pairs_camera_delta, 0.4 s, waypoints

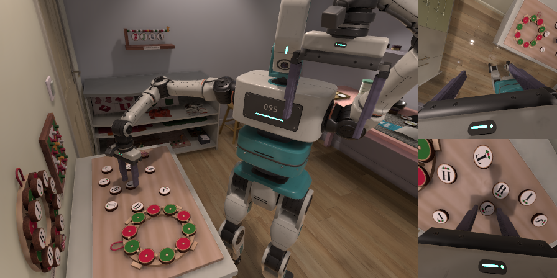R -343 183 1068, -3 87 49, -86 -28 44, 56. L 230 -37 504, -4 87 49, -82 -31 48, 128. Base. Camera 745, 4 -87 -49

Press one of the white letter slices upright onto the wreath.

R: position x=+0 y=+15 z=+9 rotation rx=+0.0 ry=+0.0 rz=-0.1 | L: position x=+0 y=+0 z=+0 | base forward=+0 left=+0 turn_left=+0.0
